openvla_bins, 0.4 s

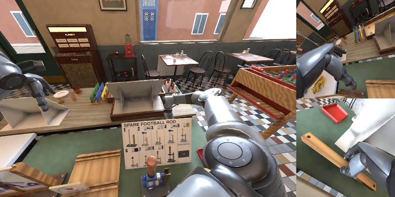R 175 223 812, -2 68 73, 16 72 -67, 22, tips 17 27 123, 25 65 125, 6 65 125, -14 64 122. L -405 4 396, 0 79 61, 53 52 -67, 96, tips 17 13 122, 29 -106 123, 6 -107 125, -18 -107 121. Base. Head -32 38. Camera 725, 0 -79 -61

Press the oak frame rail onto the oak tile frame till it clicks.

128 118 120 128 128 128 19 128 128 128 128 128 128 128 128 128 128 128 128 128 128 128 128 128 128 255 128 128 128 128 128 128 128 128 128 128 128 128 128 128 128 128 128
